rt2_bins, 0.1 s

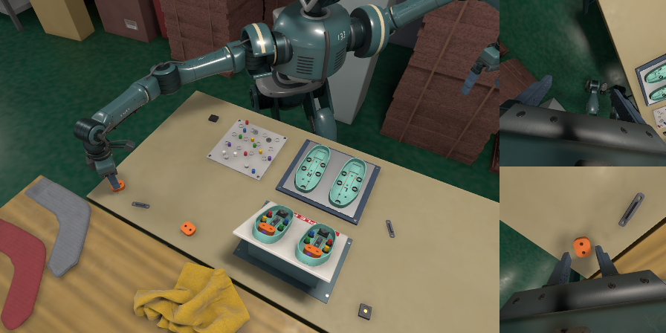R 300 -762 47, -1 0 -100, 99 15 -1, 46. L 471 342 271, -1 -1 -100, 0 -100 1, 110. Base. Camera 1048 -539 897, -61 18 -77, 29 96 -1

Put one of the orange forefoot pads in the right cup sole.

0 128 128 121 128 128 128 148 128 128 128 128 128 128 0 128 128 128
